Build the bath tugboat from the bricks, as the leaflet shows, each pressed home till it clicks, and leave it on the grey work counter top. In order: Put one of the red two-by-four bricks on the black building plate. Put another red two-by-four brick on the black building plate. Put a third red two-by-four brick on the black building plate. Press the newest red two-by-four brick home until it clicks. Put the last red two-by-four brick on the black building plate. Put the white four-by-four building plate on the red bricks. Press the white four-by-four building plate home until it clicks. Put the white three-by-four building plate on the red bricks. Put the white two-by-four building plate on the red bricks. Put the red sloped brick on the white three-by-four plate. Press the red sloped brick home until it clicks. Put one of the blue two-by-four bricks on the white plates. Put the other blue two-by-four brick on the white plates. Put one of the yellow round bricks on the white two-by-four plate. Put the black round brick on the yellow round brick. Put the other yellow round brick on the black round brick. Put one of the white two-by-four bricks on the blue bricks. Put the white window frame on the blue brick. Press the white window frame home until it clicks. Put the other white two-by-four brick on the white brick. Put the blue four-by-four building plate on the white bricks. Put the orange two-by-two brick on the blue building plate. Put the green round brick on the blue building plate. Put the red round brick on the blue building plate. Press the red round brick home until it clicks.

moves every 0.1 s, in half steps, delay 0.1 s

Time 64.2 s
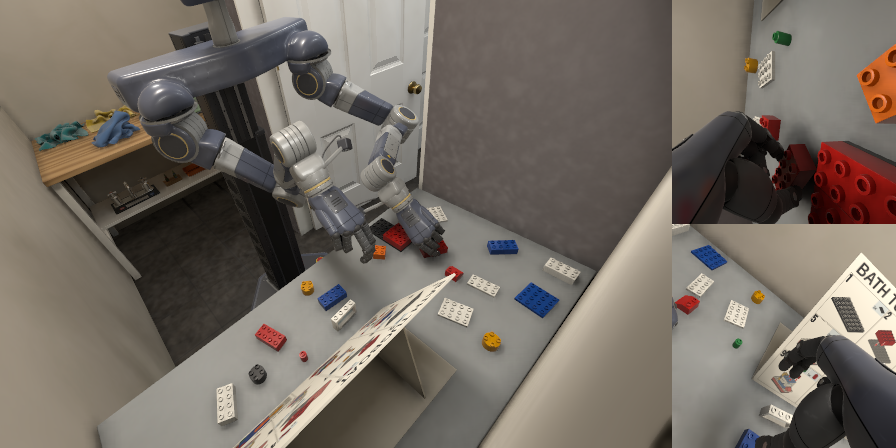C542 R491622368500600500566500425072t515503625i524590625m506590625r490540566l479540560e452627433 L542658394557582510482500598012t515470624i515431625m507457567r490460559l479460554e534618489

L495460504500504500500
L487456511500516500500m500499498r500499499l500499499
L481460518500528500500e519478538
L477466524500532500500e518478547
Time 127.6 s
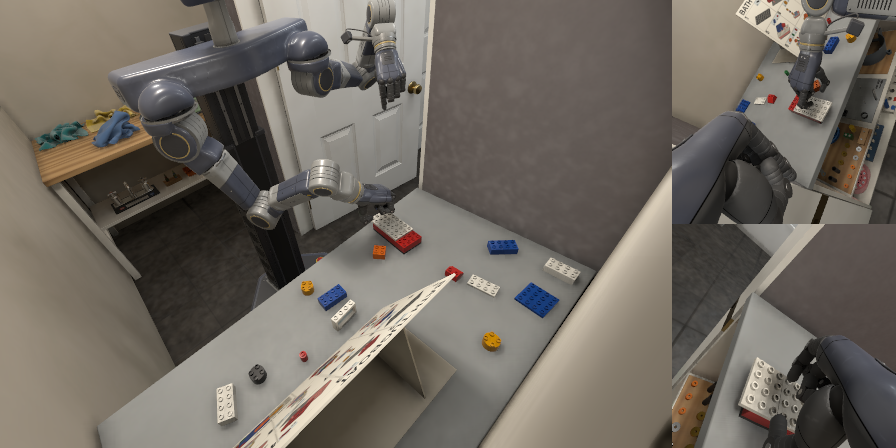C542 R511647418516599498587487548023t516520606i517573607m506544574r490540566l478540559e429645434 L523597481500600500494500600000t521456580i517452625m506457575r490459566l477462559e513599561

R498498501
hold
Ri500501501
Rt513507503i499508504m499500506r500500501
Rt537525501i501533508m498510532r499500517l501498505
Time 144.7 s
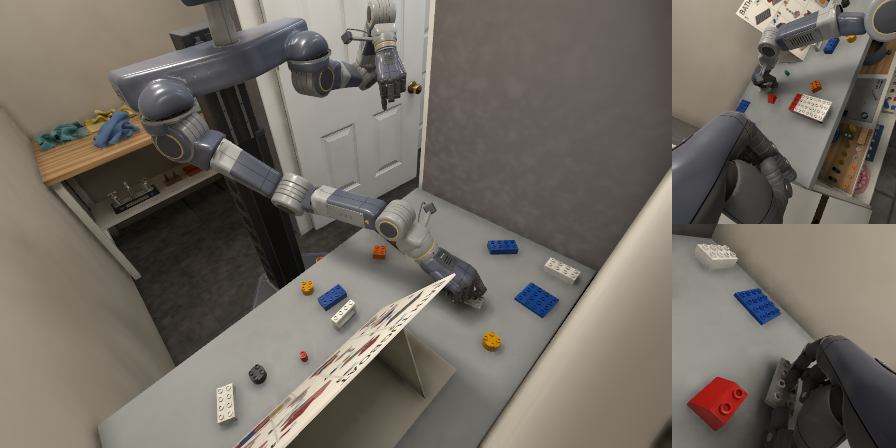C542 R548658357517598489582480447012t517528606i517565607m506544564r490541558l478541552e454624420 L523597480500600500494500600000t521456580i517452625m506457575r490459566l477462559e513599561

R479472528500466500500
R475476536500464500500
R472480543500462500500
R468484549502462499500
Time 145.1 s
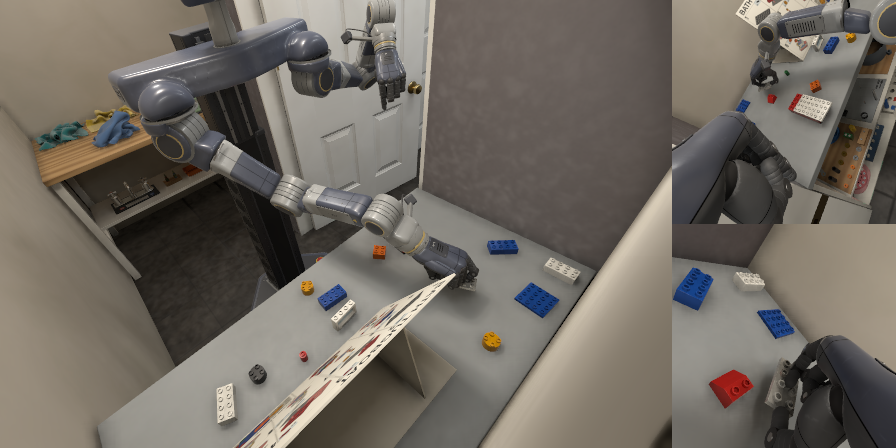C542 R545653363519598492592480466012t517528606i517565607m506545563r490542556l478542551e453626422 L523597481500600500494500600000t521456580i517452625m506457575r490459566l477462559e513599561

R464486551502462499500
R463488553500462500500
R464492555501464502500
R464494557501464502500
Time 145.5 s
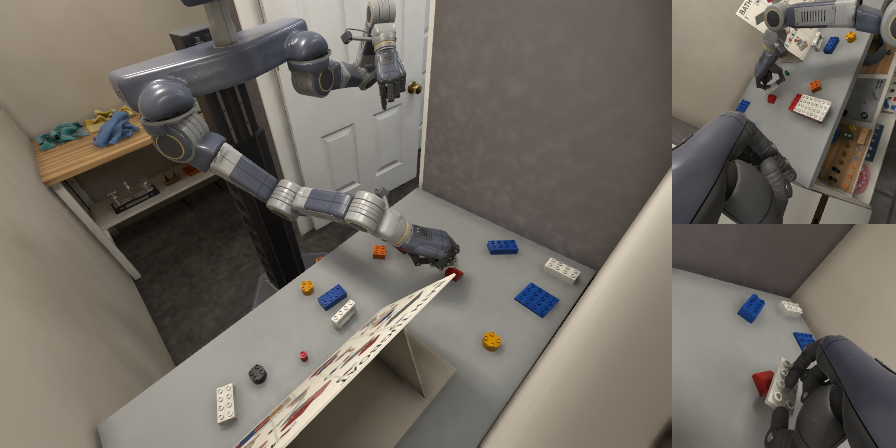C542 R538650375521598498598479494012t517528606i517565607m506545562r490542556l478542551e448631424 L523597480500600500494500600000t521456580i517452625m506457575r490459566l477462559e513599561

R464496555501462502500
R465500553503462501500
R469500547503462501500e497502503
R471504541501462502500
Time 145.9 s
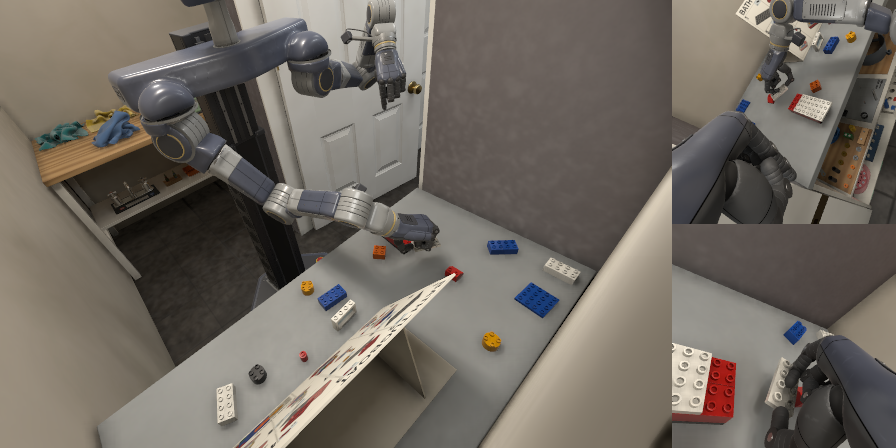C542 R531649388520598504595480522012t517528606i517565607m506545562r490542556l478542551e445634425 L523597481500600500494500600000t521456580i517452625m506457575r490459566l477462559e513599561

R476506537500464500500
R481510527502466499500
R485510521503468501500
R491506510501480502500
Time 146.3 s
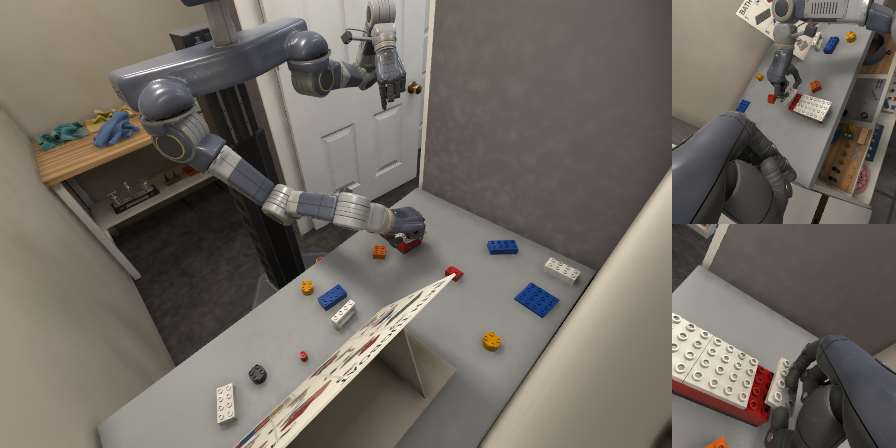C542 R526650396518598509586480548012t517528606i517565607m506545562r490542556l478542551e445635424 L523597481500600500494500600000t521456580i517452625m506457575r490459566l477462559e513599561

R494502502500494500500
hold
R498498501
R498500501
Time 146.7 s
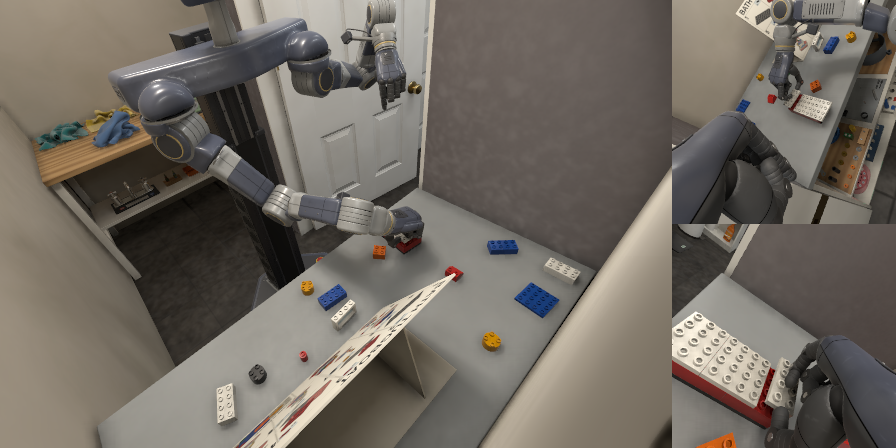C542 R525651398517598511581480555012t517528606i517565607m506545562r490542556l478542551e445634423 L523597480500600500494500600000t521456580i517452625m506457575r490459566l477462559e513599561

R497508499499498503500
R497514499500496506500
R496512501
R497510503
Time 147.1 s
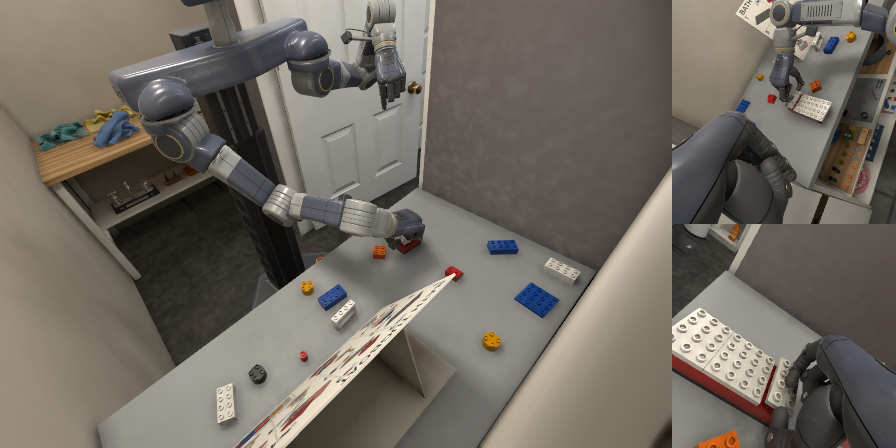C542 R525653398514598512581482556012t517528606i517565607m506545562r490542556l478542551e446634422 L523597480500600500494500600000t521456580i517452625m506457575r490459566l477462559e513599561

R497506503
R496504501
R496502500
hold
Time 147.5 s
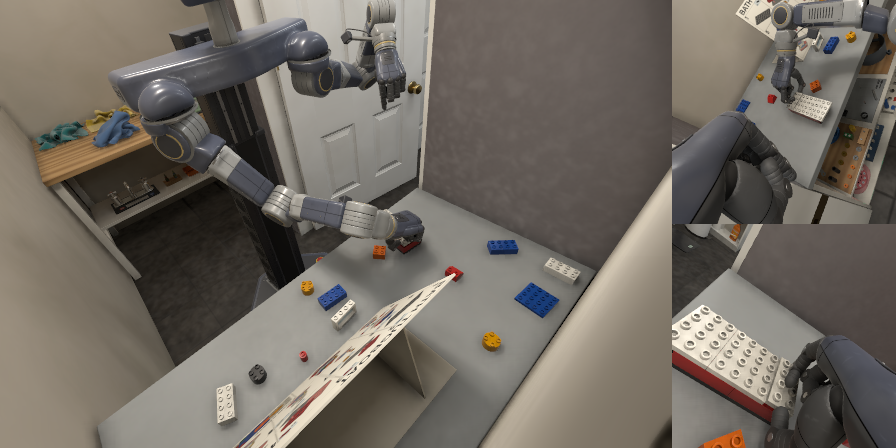C542 R524655398514598512581482556012t517528606i517565607m506545562r490542556l478542551e445634422 L523597481500600500494500600000t521456580i517452625m506457575r490459566l477462559e513599561

hold
hold
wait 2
R497502499
hold
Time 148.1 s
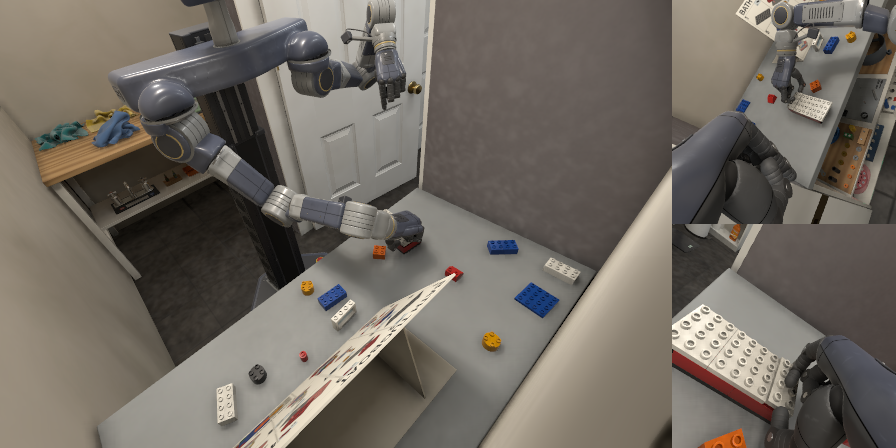C542 R524655398514598512581482556012t517528606i517565607m506545562r490542556l478542551e445634422 L523597480500600500494500600000t521456580i517452625m506457575r490459566l477462559e513599561

Rt500506497i501493498r499501500
hold
hold
R498498501498500501500
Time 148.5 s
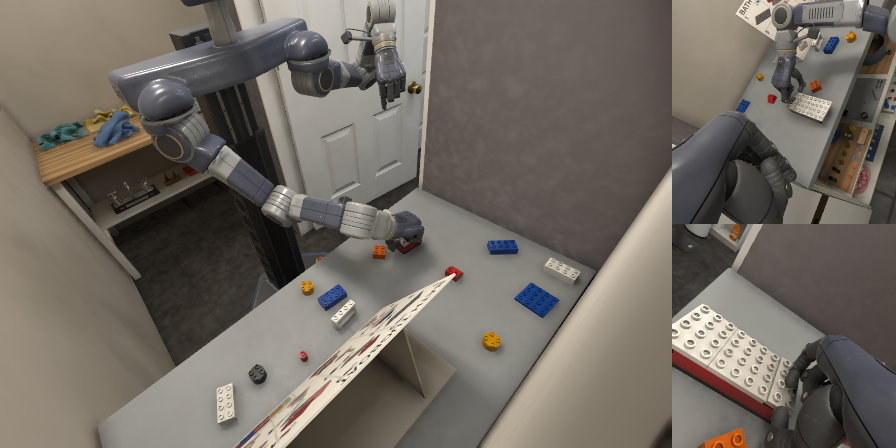C542 R524655398514598512581482556012t517528606i517565608m506545562r490543556l478542551e445634422 L523597481500600500494500600000t521456580i517452625m506457575r490459566l477462559e513599561

R496496501496500501500
R496496501496500501500
R498498501496500501500
R498502501
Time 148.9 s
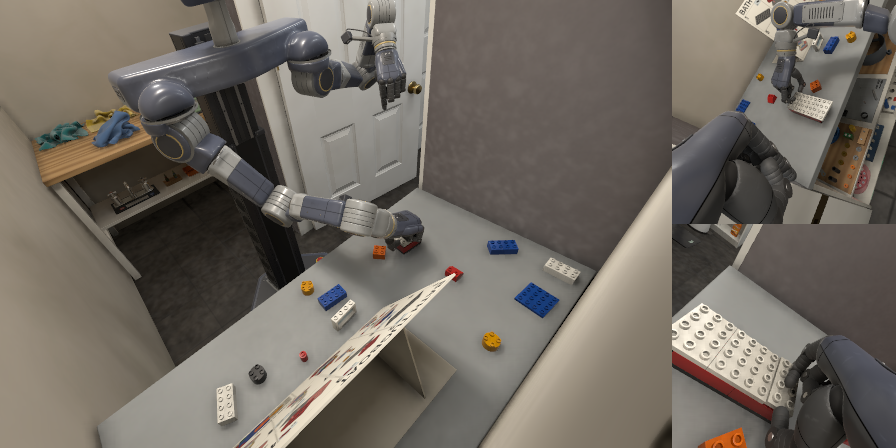C542 R524655398513599509581484556012t517528606i517565608m506545562r490543556l478542551e445634422 L523597480500600500494500600000t521456580i517452625m506457575r490459566l477462559e513599561

R498508501
R496516501
R496522501501500502500
R496528501
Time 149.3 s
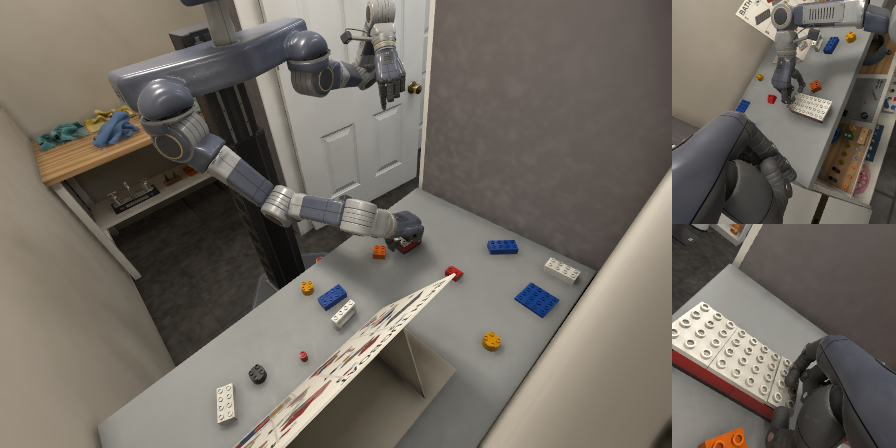C542 R524656398513599509581484556012t517528606i518565607m506545562r490543556l478542551e445634422 L523597481501600500494500600000t521456580i517452625m506457575r490459566l477462559e513599561

R496530501
R496536501
R496542501
hold
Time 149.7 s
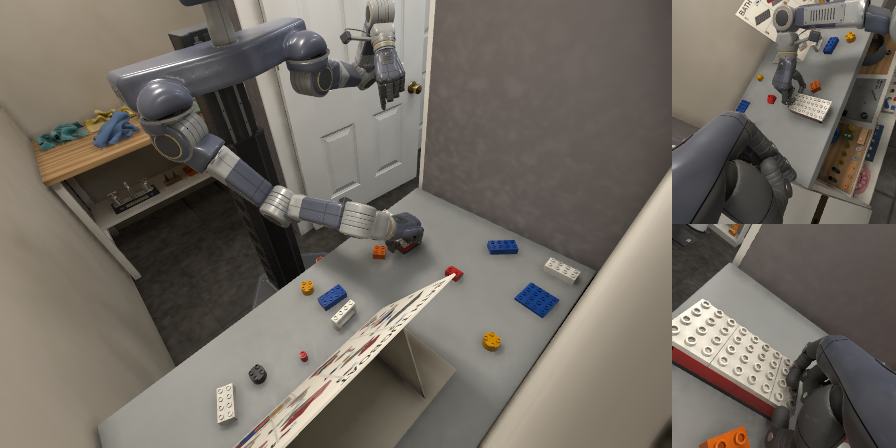C542 R524657398515598509581483556012t517528606i518566605m506545562r490543556l478542551e444635422 L522597481501600499494501600000t521456580i517452625m506457575r490459566l477462559e513599561

hold
hold
R496516501t501511496i502487498m500500502r500500501l500499501
R496500501i502488498m500500501
R496498501t500504498i500496499r500499500l501500500
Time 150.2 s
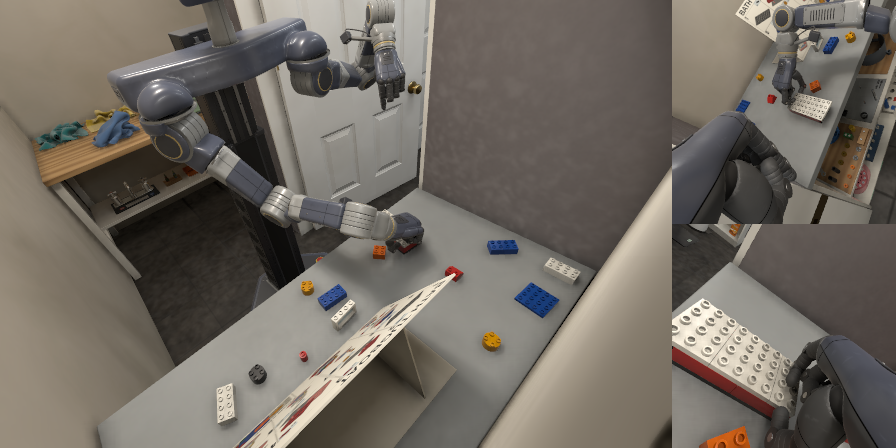C542 R525657398513599509581484556012t517528606i518565606m506545563r490543557l478542552e444635422 L523597481500600500494500600000t521456580i517452625m506457575r490459566l477462559e513599561

Rt500500499i500502499m500500499r500500499l500501499
Rt500498499i500503499
Rt500496500i500504499
Rt499495500i499504500
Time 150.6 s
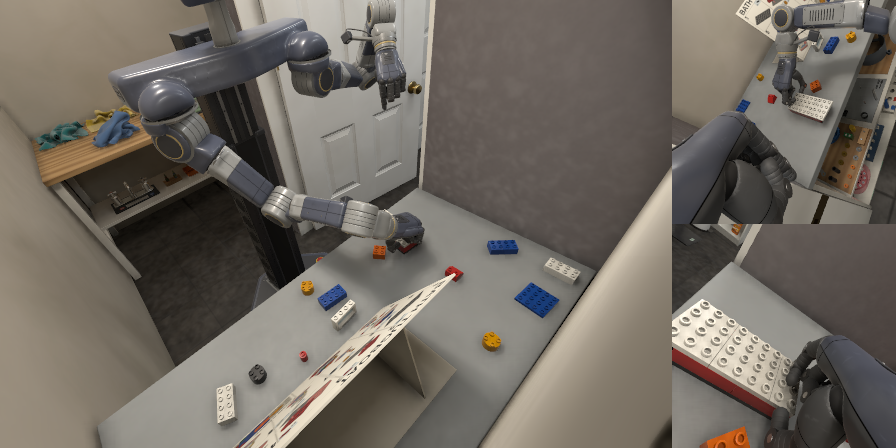C542 R524657398512599509581485556014t517526606i518567605m506545563r490543556l478542551e444635422 L523597481500600500494500600000t521456580i517452625m506457575r490459566l477462559e513599561

hold
Ri500502500
R497494499
R497480499i500501500
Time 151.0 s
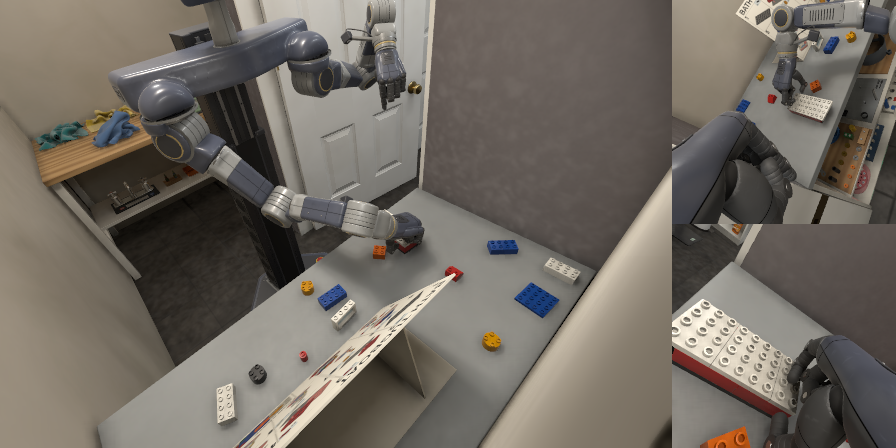C542 R524657398512599509581485556020t516522606i517570605m506545563r490543556l477543551e444635422 L523597480500600500494500600000t521456580i517452625m506457575r490459566l477462559e513599561

R497466499t500499500i499500501m500499503r500499502l500500501
R496474501i499501502m500499506r500497503l501498504
Rt500499500m500500506r500498506l501497506
Ri500502501m500500506r500499504l501499503
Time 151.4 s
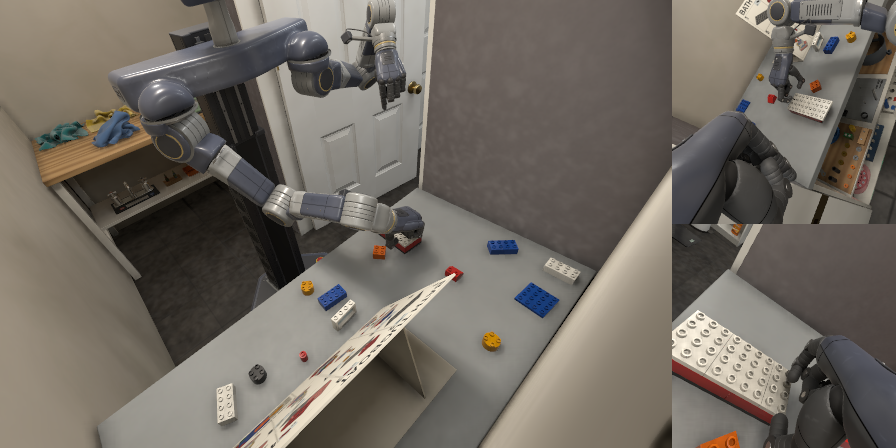C542 R524652398512599509581485556021t516521606i517572606m506544567r490540559l478541553e446633422 L523597481500600500494500600000t521456580i517452625m506457575r490459566l477462559e513599561

Ri500501501m500500505l501498503
R497496499m500500504r500500502l501499503
R497484499m500500503e509492505
R498474501r500500502
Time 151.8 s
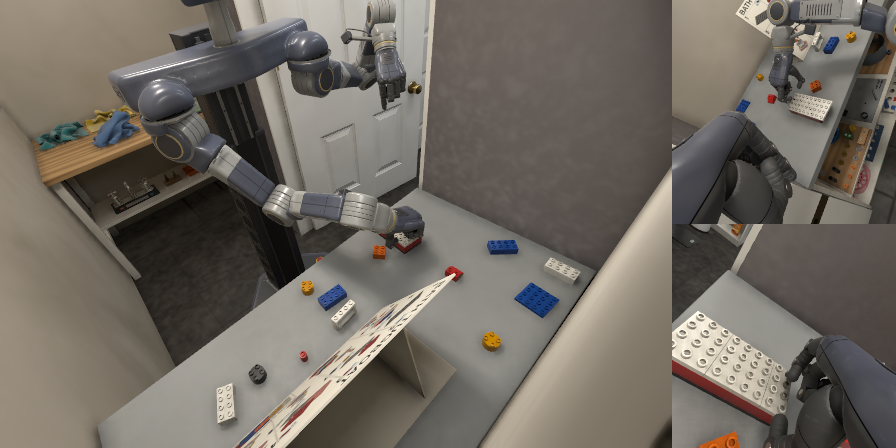C542 R524651398512599509581485556022t516521606i517573607m506544573r490540563l479539558e446633422 L523597480500600500494500600000t521456580i517452625m506457575r490459566l477462559e513599561

R498480501r500500502l500500501
Rr500500502l500500501
Rr500500502
hold
hold
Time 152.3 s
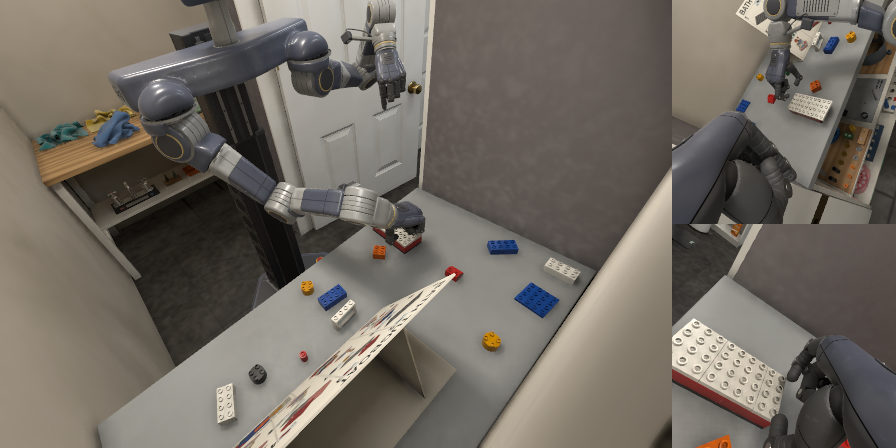C542 R524648398512599509581485556022t516521606i517573607m506544574r490540566l479539560e448632422 L523597480500600500494500600000t521456580i517452625m506457575r490459566l477462559e513599561

Rt501498504i499504506
Rt502490514i498514515
Rt501478518i498525516
Rt500472512i500526508
Rt500478503
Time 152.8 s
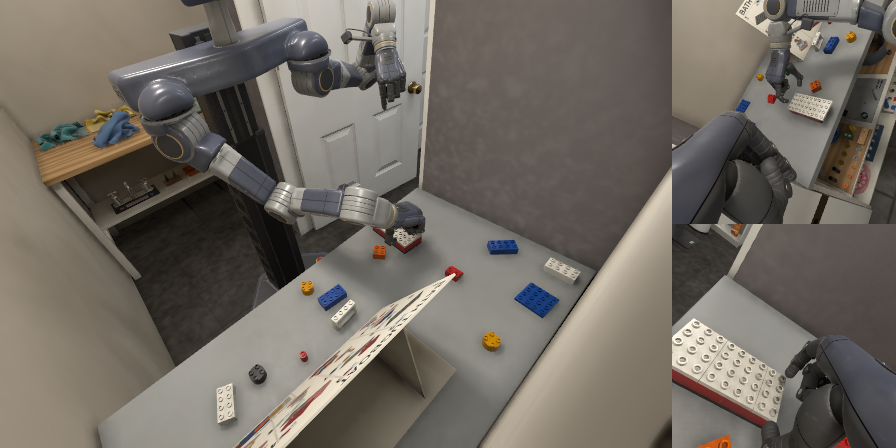C542 R524648398512599509581485556041t518510620i514589623m506544574r490540566l479539560e448632422 L523597480500600500494500600000t521456580i517452625m506457575r490459566l477462559e513599561

Rt498490499i501507499
Rt498495499
hold
hold
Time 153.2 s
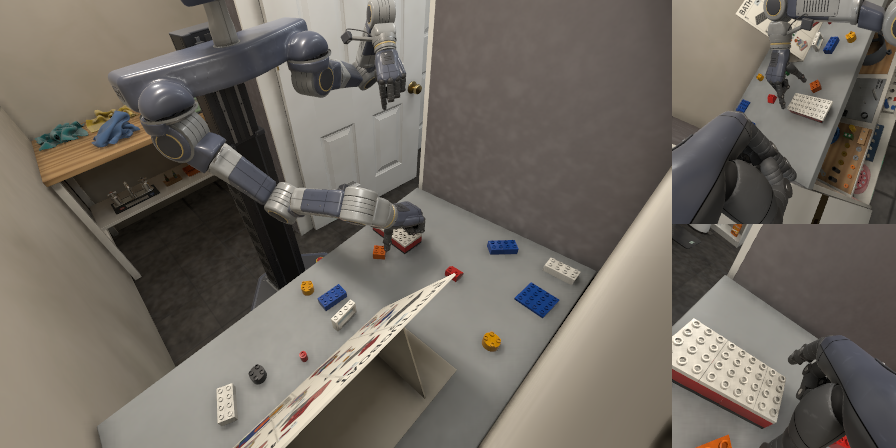C542 R524648398512599509581485556071t516489623i515606623m506544574r490540566l479539560e448632422 L523597480500600500494500600000t521456580i517452625m506457575r490459566l477462559e513599561

R501492497498514501500t500509501i500496501
R506486493498528501500t500516502i500488502
R511486489499534503500t500515501
R513490484499534503500t500512500i500486500
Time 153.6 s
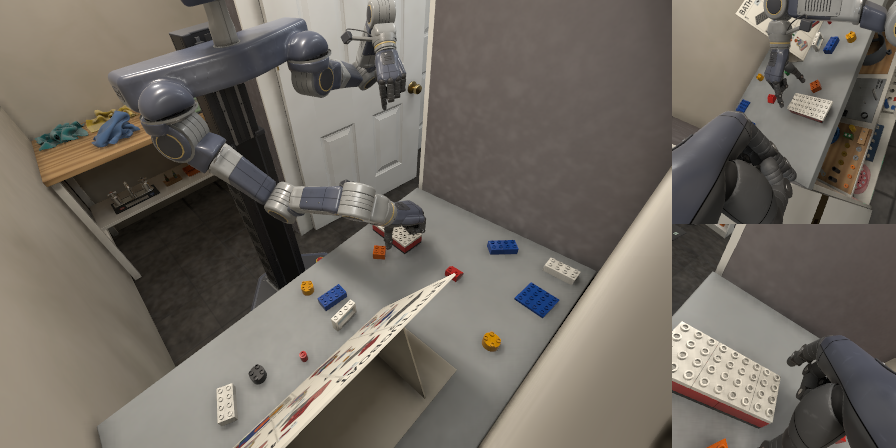C542 R526646397512599506588486545056t516499625i515597625m506544574r490540566l479539560e447633424 L523597480500600500494500600000t521456580i517452625m506457575r490459566l477462559e513599561

R517494483499534503500t500511500i500488500
R518496480499536503500t500512500i500489500
R520496479497536503500t500505500i500490500
R524498478497534503500t500503500i500495500
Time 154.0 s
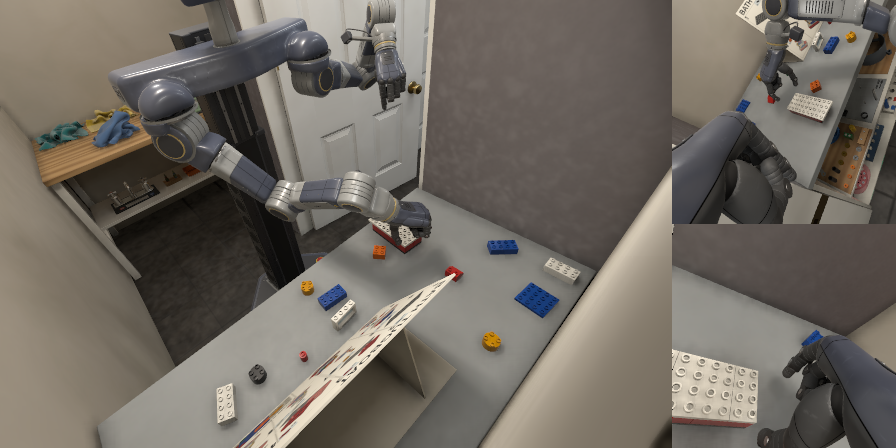C542 R529645393511599503597489523037t515512625i515584625m506544574r490540566l479539560e447632426 L523597480500600500494500600000t521456580i517452625m506457575r490459566l477462559e513599561

R525498475499534503500t500502500i500496500
R524500473499534503500
R527502475499534503500t500502500i500495500
R527502475501536502500t500512498i501486498m500500497r500501498l500500498
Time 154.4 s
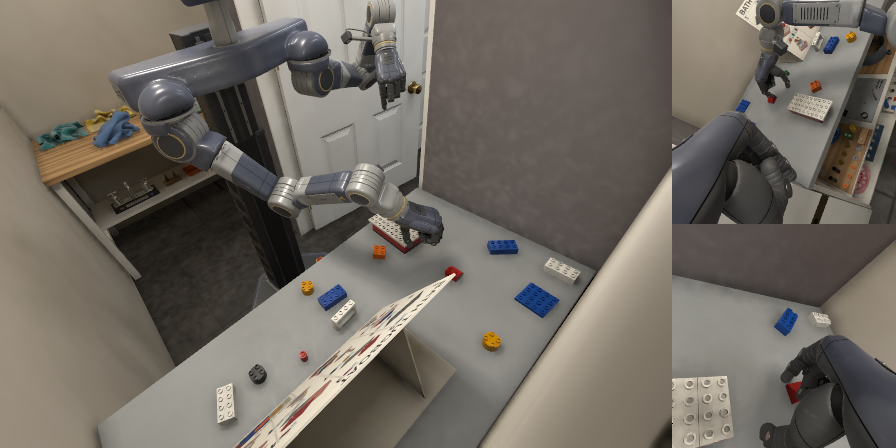C542 R535645387508600500600492496030t515516625i515578625m506544574r490540566l479539560e449630426 L523597481500600500494500600000t521456580i517452625m506457575r490459566l477462559e513599561

R526502473501536502500t500504499i500496499m500500499r500501500l501500500
R527504475499534503500t499498500i499505500m500500501e521476505
R525506475500534504500m500500502r500500501l500500501
R523506476501534504500
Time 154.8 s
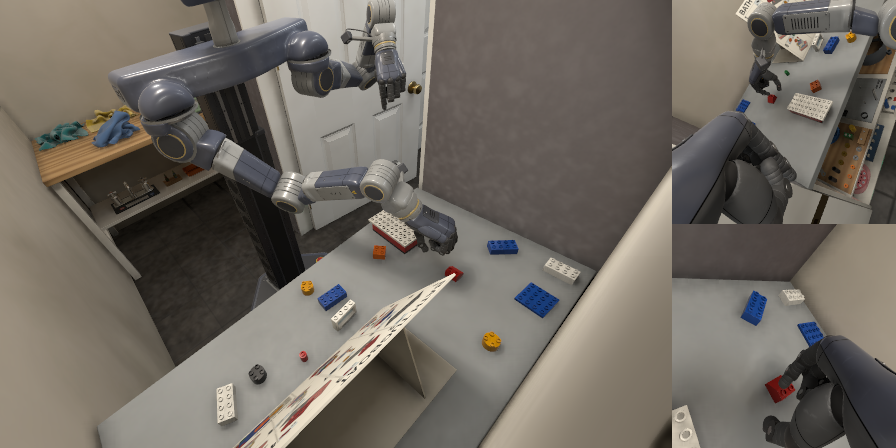C542 R542647380505600498594495466025t515519624i515574625m506544574r490541566l479539559e455624427 L523597480500600500494500600000t521456580i517452625m506457575r490459566l477462559e513599561

R521506477501536502500t500499500
R520506479501536502500
R517506483501534502500
R513508484501534502500
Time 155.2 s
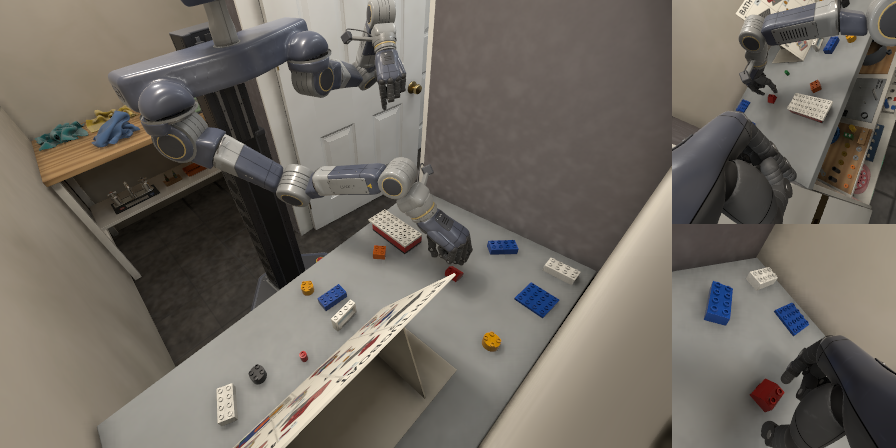C542 R547649375502600499582498442028t515517624i515577625m506544574r490541566l478539560e458619425 L523597480500600500494500600000t521456580i517452625m506457575r490459566l477462559e513599561

R510510487501534502500
R507510491503530501500
R502506495502518499500
hold
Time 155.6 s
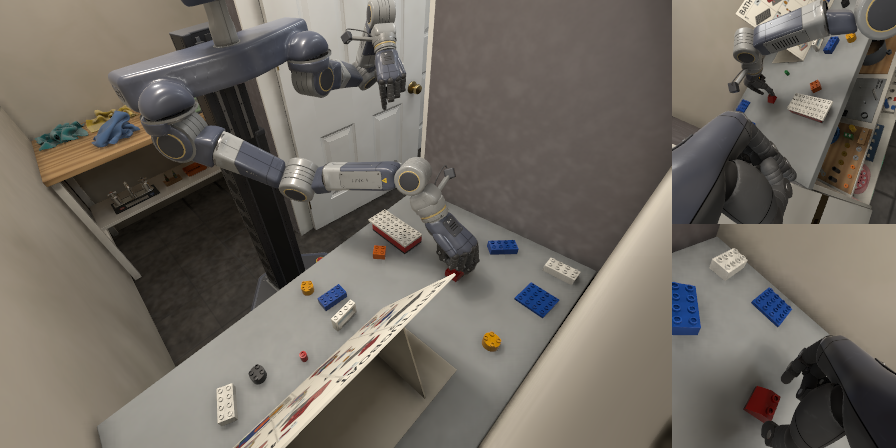C542 R550651373500600500567500426028t515517624i515577625m506544574r490541566l478539560e461615423 L523597480500600500494500600000t521456580i517452625m506457575r490459566l477462559e513599561

hold
hold
hold
hold
R497514499
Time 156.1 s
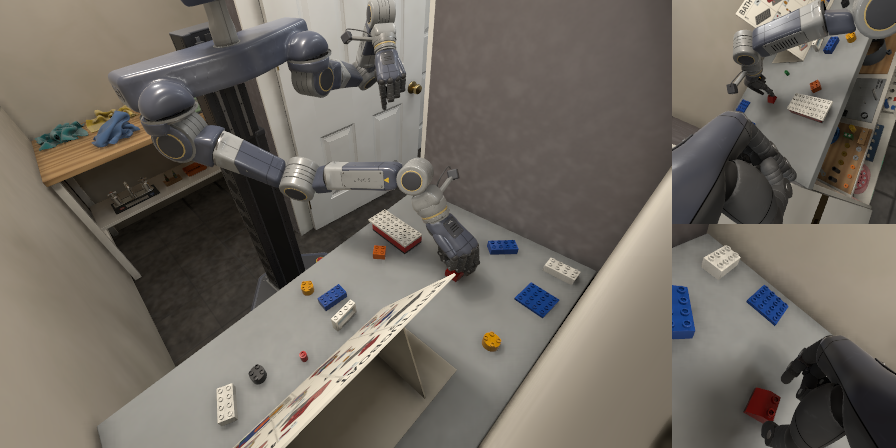C542 R550651373500600500565500424028t515517624i515577625m506544574r490541566l478539560e461614423 L523597480500600500494500600000t521456580i517452625m506457575r490459566l477462559e513599561

R497530499501498502500
R497528499
R497518499
R496510500
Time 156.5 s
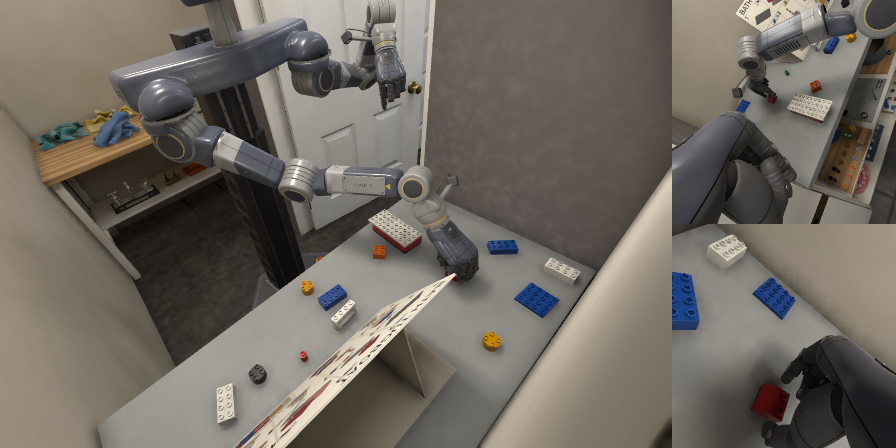C542 R550656372499600500566501425028t515517624i515577625m506544574r490541566l478539560e460615422 L523597480500600500494500600000t521456580i517452625m506457575r490459566l477462559e513599561

hold
hold
Rt500504500i500496500
Rt500505500
Rt500505500i500495500
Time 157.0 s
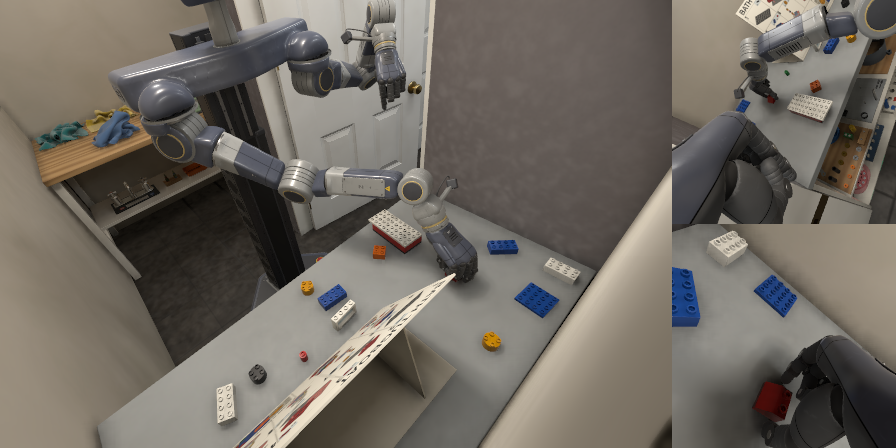C542 R550658372499600500566500425025t515519624i515575625m506544574r490541566l478539560e460616422 L523597481500600500494500600000t521456580i517452625m506457575r490459566l477462559e513599561

Rt500504500i500496500
Rt500504500i500496500
Rt500504500i500496500
Rt500504500i500496500
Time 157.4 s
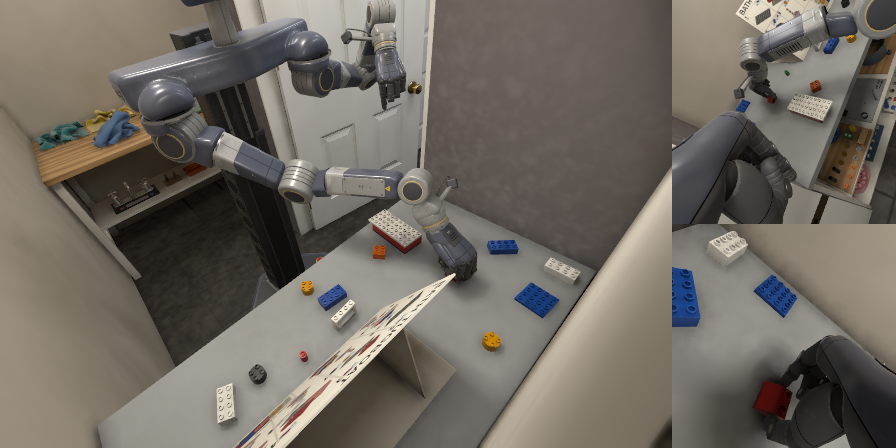C542 R550658372499600500566500425018t515524624i515571625m506544574r490541566l478539560e460616422 L523597480500600500494500600000t521456580i517452625m506457575r490459566l477462559e513599561

Rt500501500i500498500
Rt501513497i502486497m500500499r500500499l501500499
Rt503528490i504472490m500500497r500500497l501500497
Rt504539483i506463483
Rm500500497r500500497l501500497
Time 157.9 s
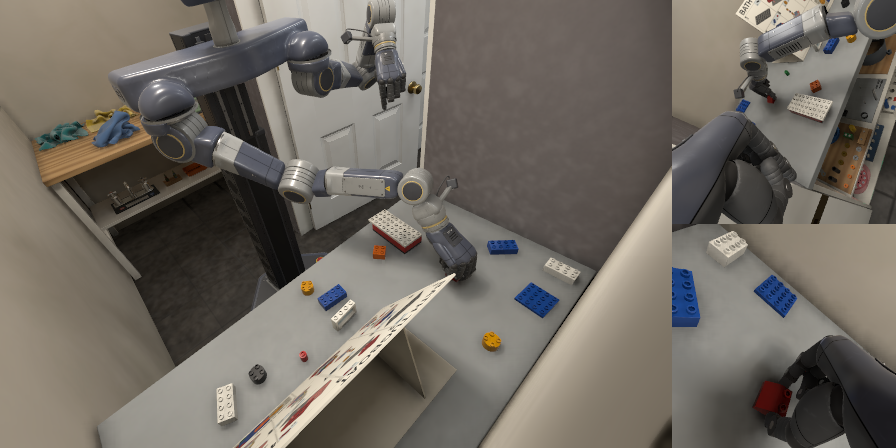C542 R550658372499600500566500425014t515527624i515568625m506544573r490541565l479539558e460616422 L523597480500600500494500600000t521456580i517452625m506457575r490459566l477462559e513599561

Rt504538483i507462482m500500497r500500497l501500497
Rt505538483m500500497
Rm500500497r500500497l500500498
R498494501m500500497l500500498
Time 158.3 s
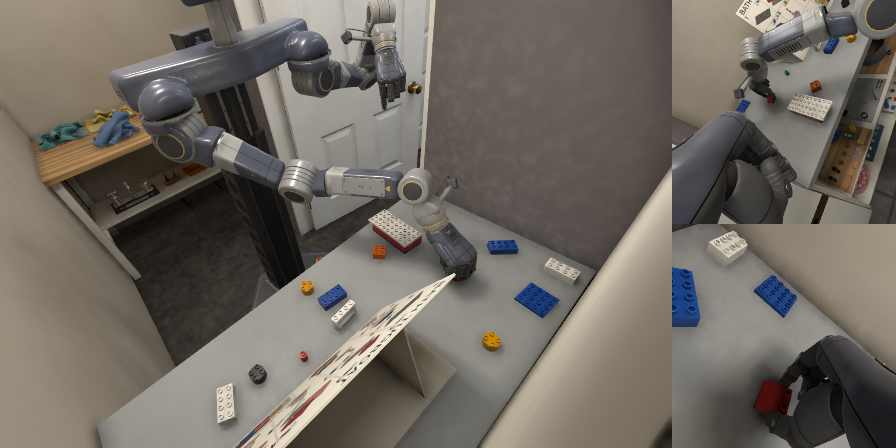C542 R550658372499600500566500425013t514528624i516568625m506544569r490540561l479539555e460616422 L523597480500600500494500600000t521456580i517452625m506457575r490459566l477462559e513599561

R496478501500498500500m500500497r500501497
R493462505500494500500
R487462511500482500500m500500497r500501498l500501499
R482472520500470500500
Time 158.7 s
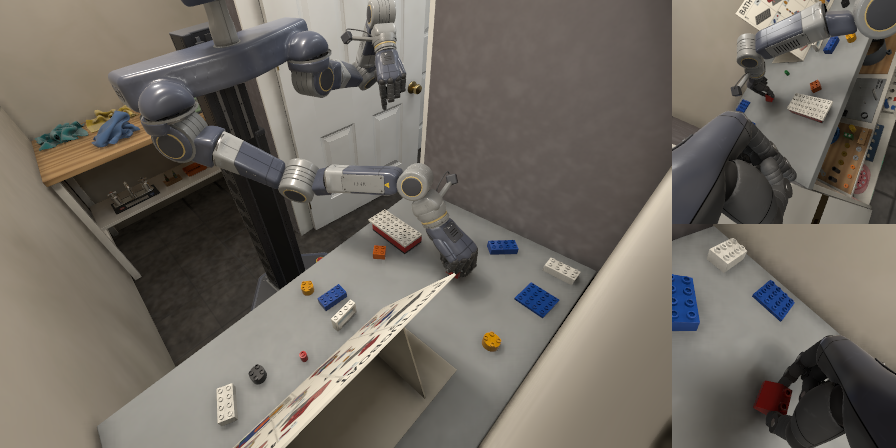C542 R550653373499600500567500426013t514528624i516568625m506544566r490541558l479539553e460615423 L523597480500600500494500600000t521456580i517452625m506457575r490459566l477462559e513599561

R476478527500466500500
R474480532500466500500t506538483m500501499r499501499l500501499
R470482538500466500500e485522523
R465484542500464500500
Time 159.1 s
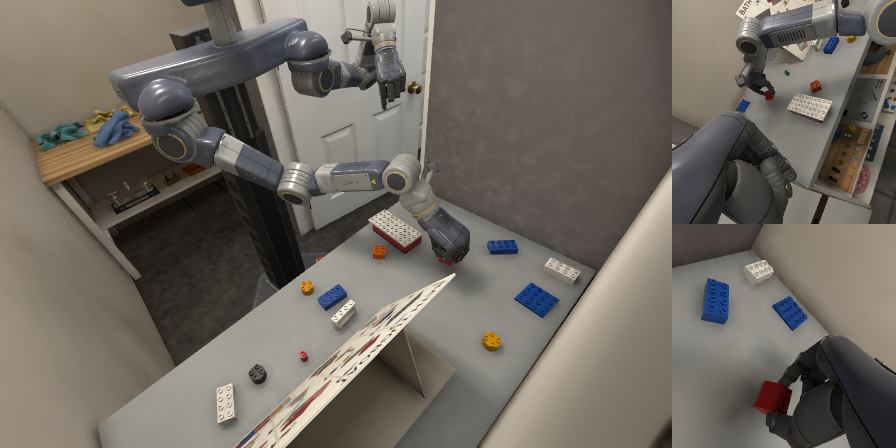C542 R545648378500600500583500445013t514528624i516568625m506544563r490542557l479540552e457620426 L523597480500600500494500600000t521456580i517452625m506457575r490459566l477462559e513599561

R462486545500464500500
R461488548500466500500
R460488550503466501500
R458490553503466501500
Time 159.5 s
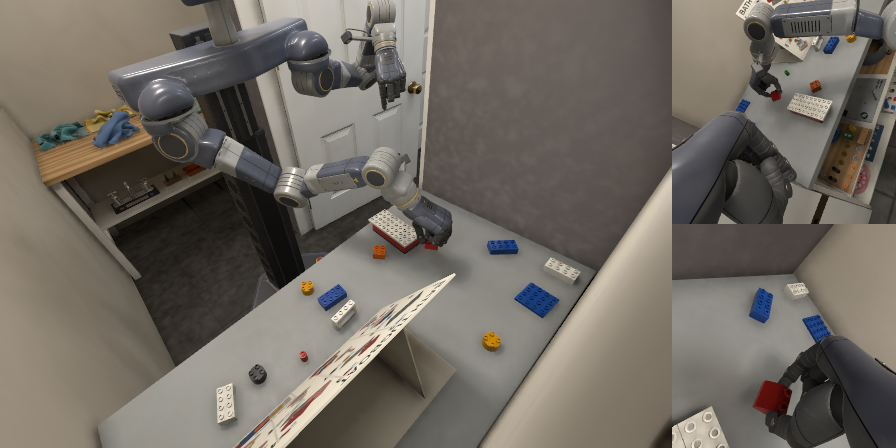C542 R538645389500600499595500469013t515528624i516568625m506545563r490542557l478541551e453627431 L523597481500600500494500600000t521456580i517452625m506457575r490459566l477462559e513599561

R457492554500466500500
R457494554500466500500
R457494554501464502500
R457496554501464502500e484514515
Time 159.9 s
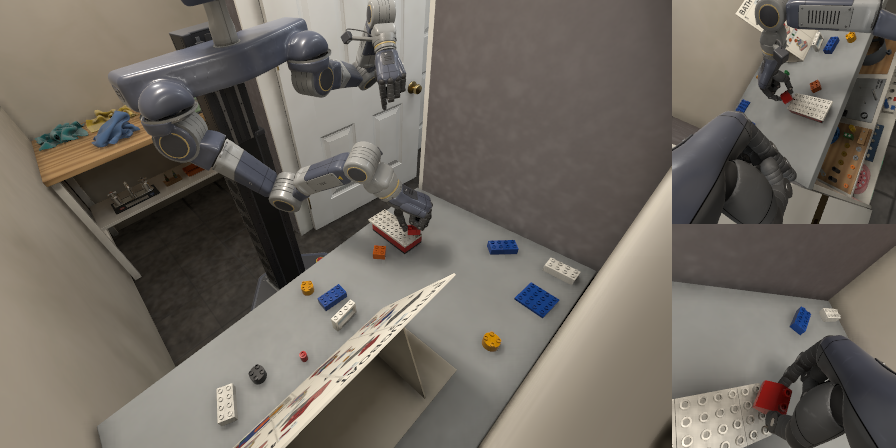C542 R529643401500600499600500495013t515528624i516568625m506545563r490542557l478541551e447632434 L523597480500600500494500600000t521456580i517452625m506457575r490459566l477462559e513599561

R460498550501466502500
R461498550503466501500
R464500544502466499500
R467502541500466500500
